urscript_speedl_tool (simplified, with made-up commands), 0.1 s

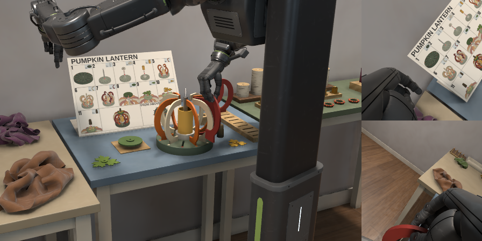R 106 454 1427, 12 98 -18, -85 1 -53, 2, tips 12 30 104, 20 44 105, 6 45 105, -8 36 47, -18 35 43. L -389 361 1506, 0 100 0, 10 0 -100, 45, tips 13 0 104, 13 -79 105, 6 -37 62, -8 -34 55, -18 -32 50. Base. Camera 1472, 0 35 94, 100 -1 0

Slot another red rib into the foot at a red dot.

right: speedl(in_tool([0.000, 0.112, -0.006, -0.14, -0.05, 0.68]), a=5)
right: rq_move(255)
right: set_thumb([0.000, 0.000, 0.000])
right: set_index([0.000, 0.000, 0.000])
right: set_middle([0.000, 0.000, 0.000])
right: set_ring([0.000, 0.000, 0.000])
right: set_little([0.000, 0.000, 0.000])
left: speedl(in_tool([-0.003, 0.001, 0.001, 0.00, 0.00, 0.00]), a=5)
left: rq_move(111)
left: set_thumb([0.000, 0.000, 0.000])
left: set_index([0.000, 0.000, 0.000])
left: set_middle([0.000, 0.000, 0.000])
left: set_ring([0.000, 0.000, 0.000])
left: set_little([0.000, 0.000, 0.000])
set_base([0.000, 0.000, 0.00])
